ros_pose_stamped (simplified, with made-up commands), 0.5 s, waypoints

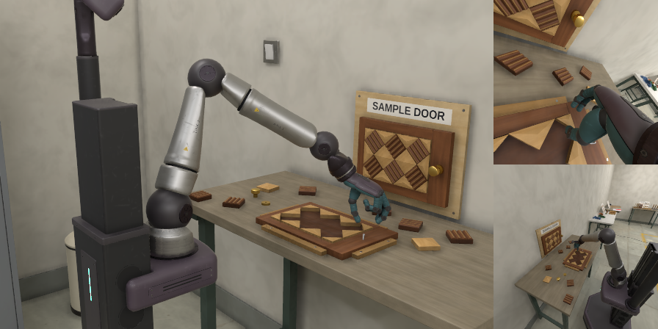R 529 -246 848, 4 -4 -100, 71 -70 6, 38, tips 15 21 124, 24 74 125, 6 73 125, -10 40 66, -21 39 59. Base. Camera -620 -1150 1377, 61 75 -26, 78 -63 0
pose: {position: {x: 0.5289, y: -0.2465, z: 0.8485}, orientation: {x: 0.923, y: 0.385, z: 0.010, w: 0.026}}
gripper: {position: 0.0380}
thumb: {thumb_x: 0.0150, thumb_y: 0.0206, thumb_z: 0.1239}
index: {index_x: 0.0241, index_y: 0.0737, index_z: 0.1253}
middle: {middle_x: 0.0063, middle_y: 0.0735, middle_z: 0.1250}
ring: {ring_x: -0.0097, ring_y: 0.0402, ring_z: 0.0657}
little: {little_x: -0.0213, little_y: 0.0386, little_z: 0.0593}
base: {forward: 0.0000, left: 0.0000, turn_left: 0.000}

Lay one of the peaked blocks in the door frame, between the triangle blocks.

pose: {position: {x: 0.5775, y: -0.3807, z: 0.8555}, orientation: {x: 0.897, y: 0.442, z: 0.005, w: 0.009}}
gripper: {position: 0.0681}
thumb: {thumb_x: 0.0150, thumb_y: 0.0055, thumb_z: 0.1239}
index: {index_x: 0.0241, index_y: 0.0879, index_z: 0.1253}
middle: {middle_x: 0.0063, middle_y: 0.0883, middle_z: 0.1249}
ring: {ring_x: -0.0097, ring_y: 0.0403, ring_z: 0.0656}
little: {little_x: -0.0210, little_y: 0.0387, little_z: 0.0590}
